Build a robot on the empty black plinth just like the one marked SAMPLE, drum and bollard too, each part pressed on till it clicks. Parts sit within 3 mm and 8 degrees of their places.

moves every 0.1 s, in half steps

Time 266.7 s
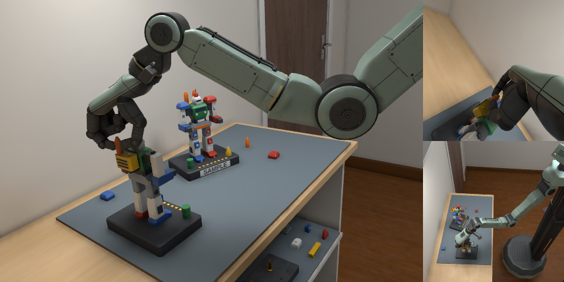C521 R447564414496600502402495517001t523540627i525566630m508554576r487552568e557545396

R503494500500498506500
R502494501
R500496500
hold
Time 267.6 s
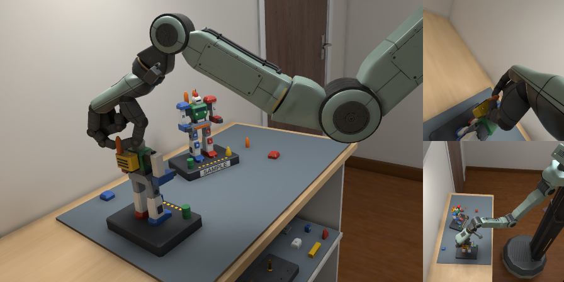C521 R447563414492600503402492516002t522540628i525567630m508554576r487552568e558546396

R500502500
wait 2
R500512500500500494500t502516493i503484490
R500520500499500492500i503483489
R500526500499500492500i503483489
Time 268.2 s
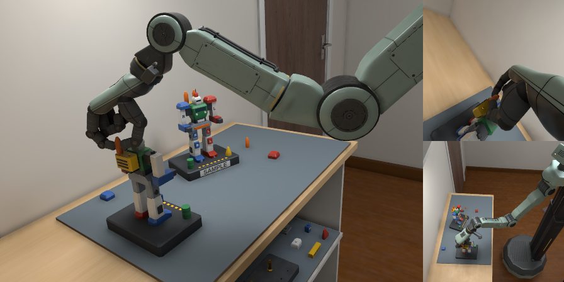C521 R447563414495600502402494516001t523540628i526567630m508554576r487552568e556545396

R500532500499500492500
R500532503501500490500t502517492i502483490
R502530501502500488500
R503528500504500495500
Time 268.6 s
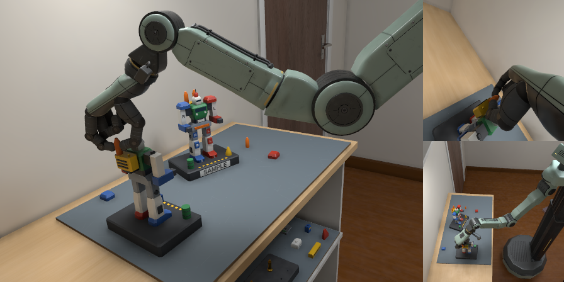C521 R447564414499600503401499517002t522539627i525567630m508554576r487552568e554542396

R504528501506498502500
R507528501502498507500
R506528502498500509500
R505528504492500504500
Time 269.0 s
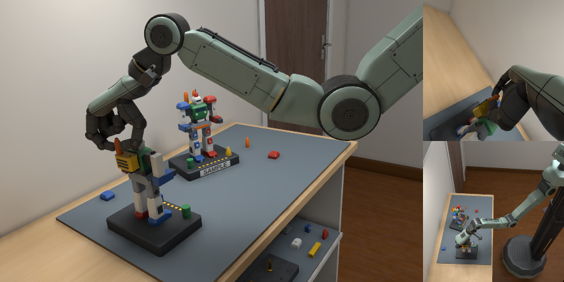C521 R447564414494600505402493517002t522540627i525567630m508554576r487552568e557545396

R502530504488500498500
R502530504491500492500
R502530504493498489500
R500528503501498490500
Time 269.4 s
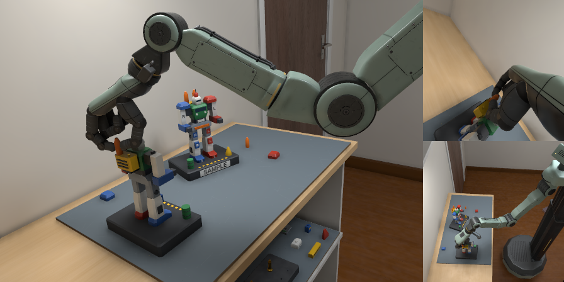C521 R447564414498600499401498517002t522540627i525567630m508554576r487552568e555543397

R502526501506500492500
R504514501506500502500
R507504501501498511500
R506498502500498513500
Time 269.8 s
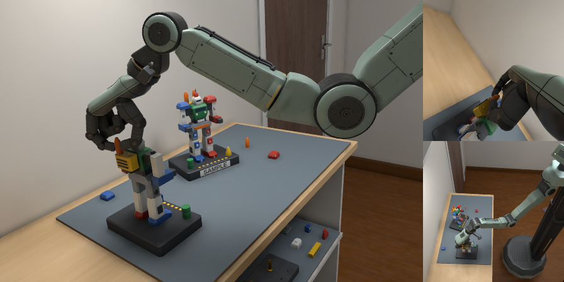C521 R447564414496600502401495517001t522540627i525567630m508554576r487552568e556545396

R503494503501500508500
R502494501
R500496500499500502500
R500496500
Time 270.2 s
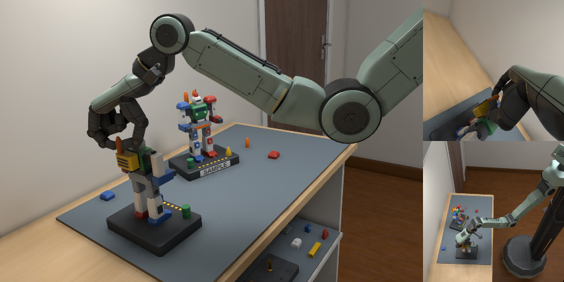C521 R447563414492600502402492517001t522540628i525567631m508554576r487552568e558546396

hold
Rt502513494i502487492
Rt501505498i501495497
R500494500t500499500i501500500
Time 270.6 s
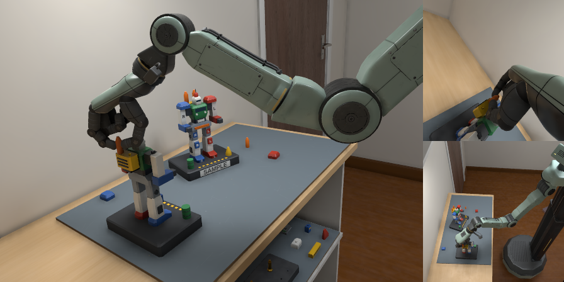C521 R447563414492600502402492517002t522540628i525567631m508554576r487552568e558546396

R500494500i500501500
R500494500t500499500i500501500
R501490498t500499499i500501499
R501484498t500497499i500503499
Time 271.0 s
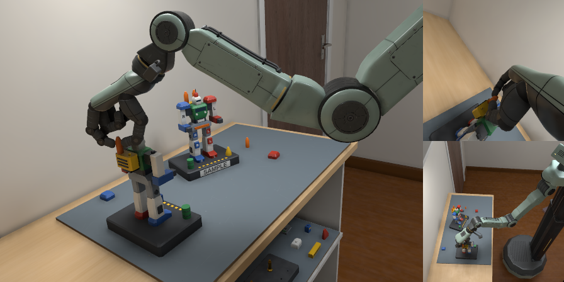C521 R447561414492600502402492517005t522537628i525569631m508554576r487552568e557546396

R500478500t501493501i499509499m500499504r500498503
R502472501t500495501i498509500m500499507r500497507
R502474501t500498500m500500507r500497508
R500480500t500502500m499500507r500499507
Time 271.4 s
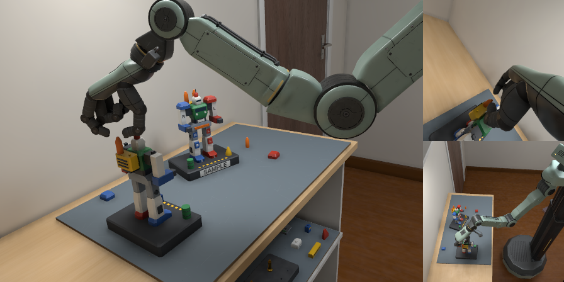C521 R447556414492600502402491517014t522532629i524577631m508553581r487549573e556544397

Rt500503500m499500506r500500505
R500498500m500499505r500500503
Rm500500502
Rm500500502
R500498500t500498500i500502500m500500501
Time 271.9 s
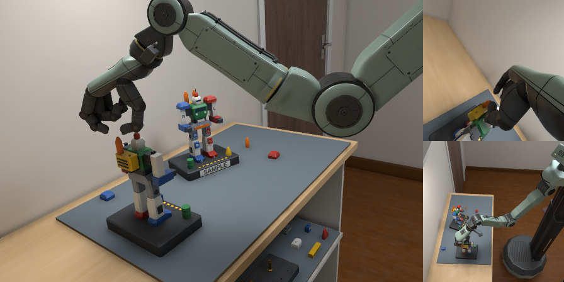C521 R447555414492600502402492517012t522535629i523578631m508552589r487549579e555543397

R503488503t500494500i499505500
R509478508t500491501i499508500
R535482533500504500500t500490500i499509499
R563494559500506500500
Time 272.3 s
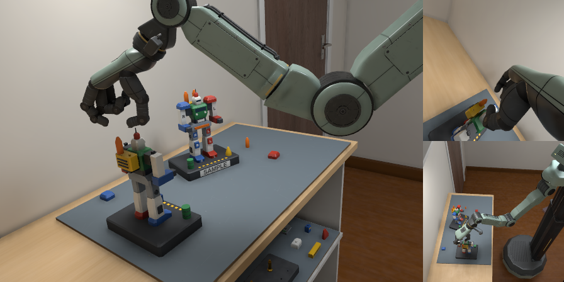C521 R451551418492600502402491518025t522525629i522587630m508552589r487549579e556544399

R578518572500506497500
R580538576500508497500i500501500
R578550575500510497500
R578552575500510497500
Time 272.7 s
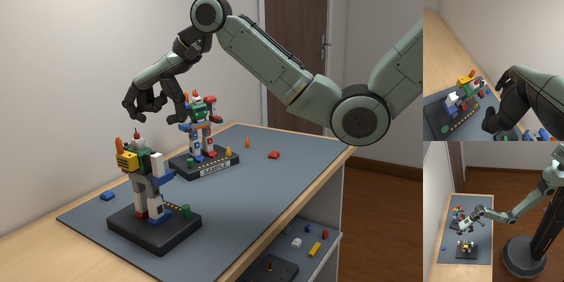C521 R468558434493600503403492524029t522522629i522590630m508552589r487549579e568552404

R580550573498510496500
R581550574498510496500
R580550576500512497500
R578550575500512497500
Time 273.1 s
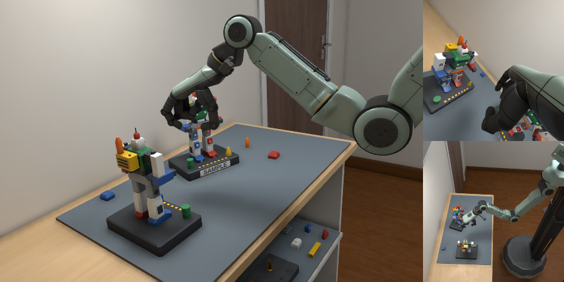C521 R485569451494600502405494532029t522522629i522590630m508552589r487549579e582559407

R578550572500512497500
R578550572500512497500
R580550573500512497500
R578550575500512497500
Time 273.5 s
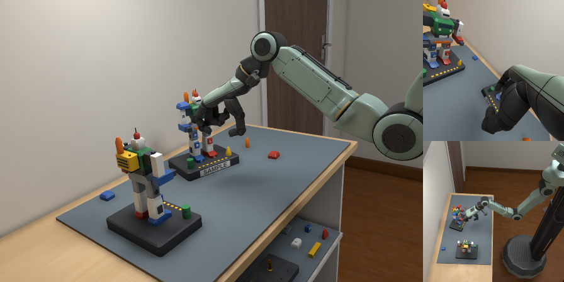C521 R503580467496600502409496540029t522522629i522590630m508552589r487549579e593564409

R578550575500512497500
R578550575500510497500
R580550573500510497500
R578548575501510498500
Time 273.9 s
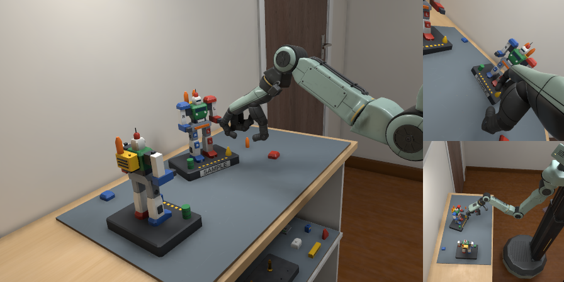C521 R520592484498600501412498548029t522522629i522590630m508552589r487549579e601566411

R580550573500508500500
R575550569498508499500
R566548561500506497500
R555546552501504498500
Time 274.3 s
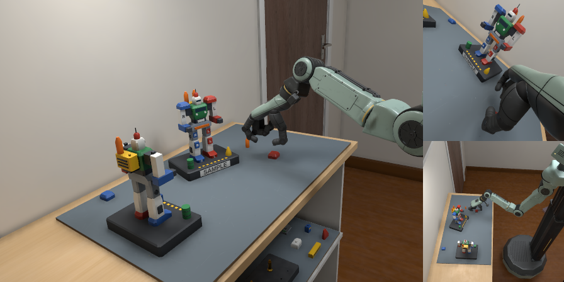C521 R537603500498600500415499552029t522522629i522590630m508552589r487549579e607565415

R538540535
R523532519
R511520509
R505508504
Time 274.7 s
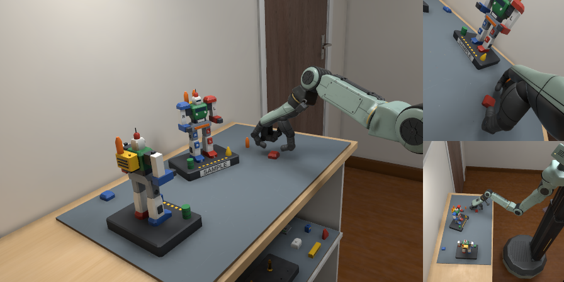C521 R543610505498600500415498553030t522522629i522590630m508552589r487549579e609565416

R502502501
hold
hold
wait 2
R499508502
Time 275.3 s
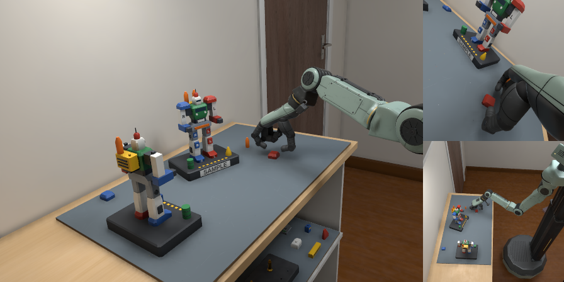C521 R543610506498600501415498553030t522522629i522590630m508552589r487549579e609565416

R499518502503502500500
R500524500
R498524499500500500500
R498518499
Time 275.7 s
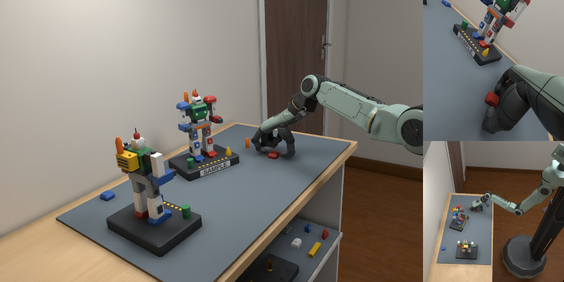C521 R543616506499600501416498554030t522522629i522590630m508552589r487549579e609566416

R500510500
hold
hold
hold
Rt500504500i500497500
